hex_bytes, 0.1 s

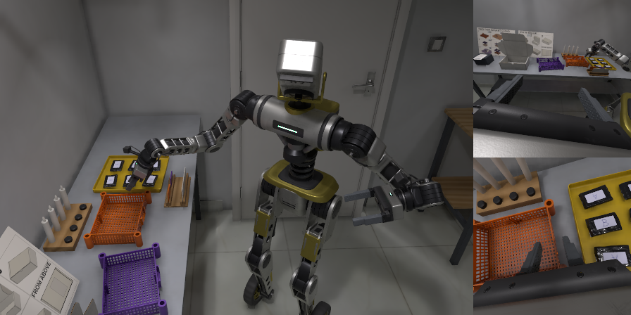R -440 963 1233, -57 82 -3, -4 0 100, 41. L 322 725 809, -96 27 2, 6 14 99, 110. Base. Camera 1070, 0 56 83, 100 1 0

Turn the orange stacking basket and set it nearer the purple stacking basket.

8037F7852800800800A9C800800800800800800000800800800
